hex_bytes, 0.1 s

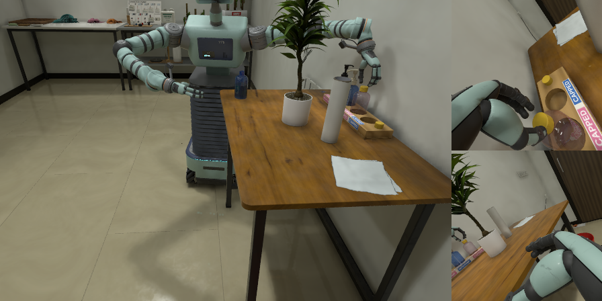R -103 377 1168, 94 21 26, 27 0 -96, 81, tips 13 -7 104, 18 86 105, 3 85 105. L 543 297 1069, 0 100 0, -41 0 91, 26, tips 17 -21 104, 19 -61 105, 5 -59 105. Base. Camera 1180, 1 49 87, 100 -2 0

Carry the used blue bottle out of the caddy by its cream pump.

8008008008008008000008008008008008008008008008007DF85871180080080070B7F384F80D7FD7BE8018007B480A800800800
